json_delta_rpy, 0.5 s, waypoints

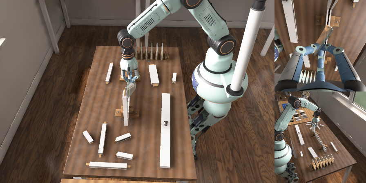R 480 176 214, -8 8 -99, 88 -46 -11, 0, tips 0 -10 147, 5 5 145, -5 5 146. Base. Camera 421 1102 1097, 2 -69 -72, -100 -3 0

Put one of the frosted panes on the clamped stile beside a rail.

{"arm": {"position": {"x": 27.0, "y": 46.9, "z": -43.1}, "rotation": {"roll": -3.6, "pitch": -5.4, "yaw": 26.6}, "grip": 0.17, "thumb": {"thumb_x": 0.0, "thumb_y": 24.2, "thumb_z": -15.3}, "index": {"index_x": -24.4, "index_y": -16.0, "index_z": -21.5}, "middle": {"middle_x": 25.8, "middle_y": -16.2, "middle_z": -22.9}}, "base": {"forward": -0.2, "left": 0.2, "turn_left": 0.0}}
